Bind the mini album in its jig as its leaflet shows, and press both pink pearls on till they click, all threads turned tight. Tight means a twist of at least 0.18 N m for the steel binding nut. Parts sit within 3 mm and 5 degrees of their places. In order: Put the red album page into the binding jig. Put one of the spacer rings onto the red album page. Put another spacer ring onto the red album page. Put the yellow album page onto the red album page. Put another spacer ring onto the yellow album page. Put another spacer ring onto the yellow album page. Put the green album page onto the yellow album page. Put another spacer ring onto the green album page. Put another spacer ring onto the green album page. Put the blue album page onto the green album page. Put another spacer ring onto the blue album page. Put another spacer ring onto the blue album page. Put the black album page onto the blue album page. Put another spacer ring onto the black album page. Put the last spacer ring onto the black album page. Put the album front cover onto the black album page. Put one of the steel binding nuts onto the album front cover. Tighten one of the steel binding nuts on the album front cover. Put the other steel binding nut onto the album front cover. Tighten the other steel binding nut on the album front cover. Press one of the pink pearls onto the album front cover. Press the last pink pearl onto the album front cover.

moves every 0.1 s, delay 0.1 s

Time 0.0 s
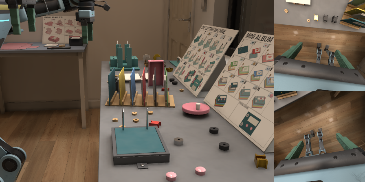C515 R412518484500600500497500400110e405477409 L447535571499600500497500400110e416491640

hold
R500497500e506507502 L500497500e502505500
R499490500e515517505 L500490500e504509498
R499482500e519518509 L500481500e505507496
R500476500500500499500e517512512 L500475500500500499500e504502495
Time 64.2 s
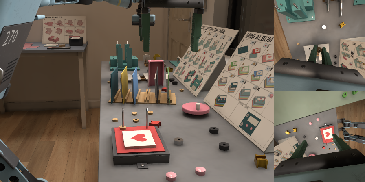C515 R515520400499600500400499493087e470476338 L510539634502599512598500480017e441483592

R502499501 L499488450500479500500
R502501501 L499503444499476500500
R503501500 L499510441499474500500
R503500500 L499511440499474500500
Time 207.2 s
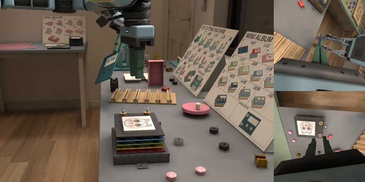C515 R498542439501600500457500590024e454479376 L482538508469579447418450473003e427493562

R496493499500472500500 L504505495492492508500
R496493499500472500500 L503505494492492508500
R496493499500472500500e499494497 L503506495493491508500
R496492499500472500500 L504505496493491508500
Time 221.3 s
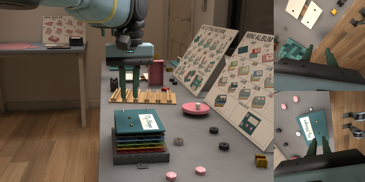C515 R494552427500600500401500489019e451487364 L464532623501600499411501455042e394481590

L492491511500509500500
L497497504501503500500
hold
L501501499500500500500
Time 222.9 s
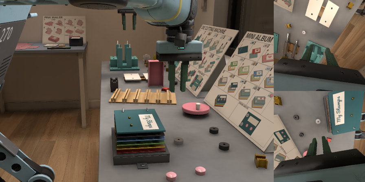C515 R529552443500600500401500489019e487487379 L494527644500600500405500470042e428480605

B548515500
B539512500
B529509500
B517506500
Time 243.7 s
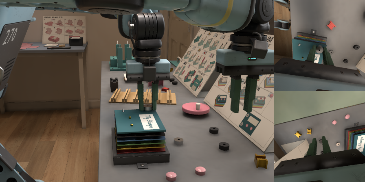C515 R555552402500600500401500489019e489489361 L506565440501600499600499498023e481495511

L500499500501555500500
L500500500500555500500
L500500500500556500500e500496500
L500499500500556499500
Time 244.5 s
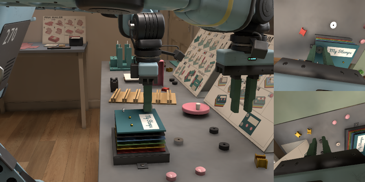C515 R555552402500600500401500489019e489489361 L506565440500600499488499401023e481494511

L500499500500554500500
L500499500500546499500
L500499500500534499500
L500499500500519500500
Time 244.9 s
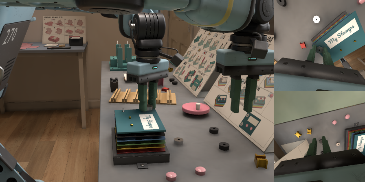C515 R555552402500600500401500489019e489489361 L506565440500600499422499438023e481494512

hold
L500500500500501500500
hold
L500499500500499500510
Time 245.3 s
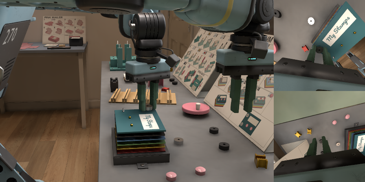C515 R555552402500600500401500489019e489489361 L506565440499600499412499452023e481494511

L500499500500494500500
L500500500500486500500
L500501500500470500500
L500500500500454500500
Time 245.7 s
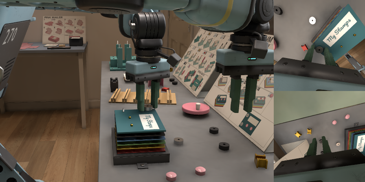C515 R555552402500600500401500489019e489489361 L506565440499600499418499443033e481494511

L500500500500446500500
L500500500500445501500e500497499
L500500500500445501500
L500500500500445500500
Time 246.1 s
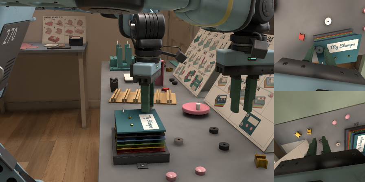C515 R555552402500600500401500489019e489489361 L506565440499600499479499402033e481494511

L499500500500445500500
L500500500500445501500
L500500500500445501500
L500500500500445500500
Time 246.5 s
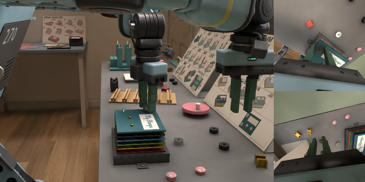C515 R555552402500600500401500489019e489489361 L506565440499600499558500419033e481494511

L500500500500445500500
L500500500500445501500
L500500500500445501500
L500500500500445500500e501497499
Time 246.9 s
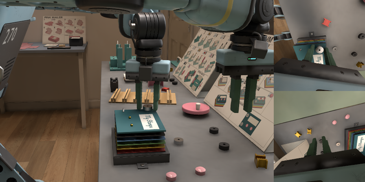C515 R555552402500600500401500489019e489489361 L506565440499600499599501488033e481495511

L500500500500445500500
L500500500500445500500
L500500500500445500500
L500500500500445501500
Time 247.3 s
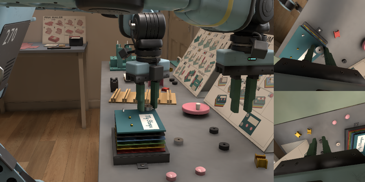C515 R555552402500600500401500489019e489489361 L506565440499600499575501566033e481494511

L500500500500445501500
L500500500500445500500
L500500500500445500500
L500500500500445501500
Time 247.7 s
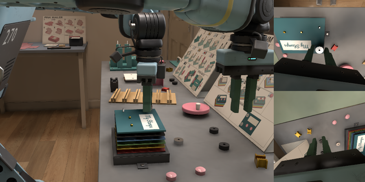C515 R555552402500600500401500489019e489489361 L506565440500600499502501600033e481495512

L500500500500445501500e500497499
L500500500500445500500
L500500500500445500500
L500500500500446501500
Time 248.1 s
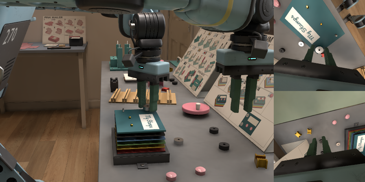C515 R555552402500600500401500489019e489489361 L506565440500600499427501569033e481494512

L501500500500455501500
L500500500500466500500
L500500500500481500500
hold
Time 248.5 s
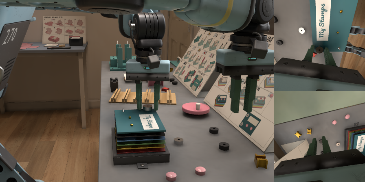C515 R555552402500600500401500489019e489489361 L506565440500600499400500508033e481494512

hold
L500500500500500500500
hold
L500500500500501500467
L500500500500506500500
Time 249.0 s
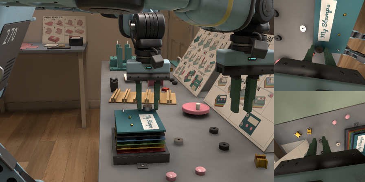C515 R555552402500600500401500489019e489489361 L506565440500600499400500502033e481494512

L500500500500513500500
L500500500500530500500
L500500500501547499500
L500500500501554499500
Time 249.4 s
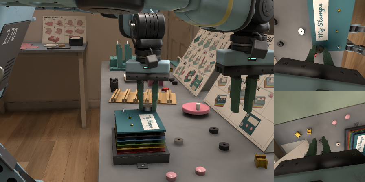C515 R555552402500600500401500489019e489489361 L506565440500600499403500526025e481495512

L500500500500555499500
L500500500500555499500
L500500500500555499500
L500500500500555499500
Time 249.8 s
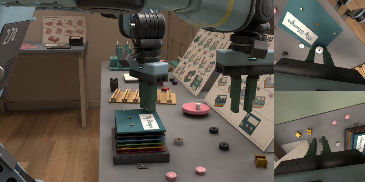C515 R555552402500600500401500489019e489489361 L506565440500600499454500589025e481495511

L500500500500555499500
L500500500500555499500
L500500499500555499500
L500500499500555499500
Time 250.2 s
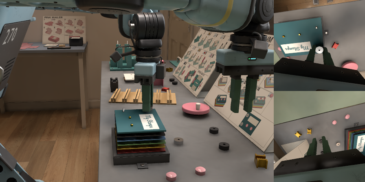C515 R555552402500600500401500489019e489489361 L506565440500600499534501594025e481495512

L500500500500555499500
L500500500500555500500e500496500
L500500500501556499500
L500500500501556499500
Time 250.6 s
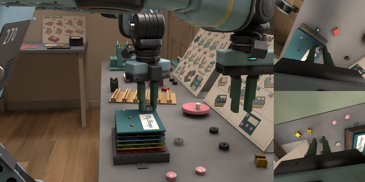C515 R555552402500600500401500489019e489489361 L506565440500600498592501538025e481494512

L500500500500555499500
L500500500500555499500
L500500500500555499500
L500500500500555499500
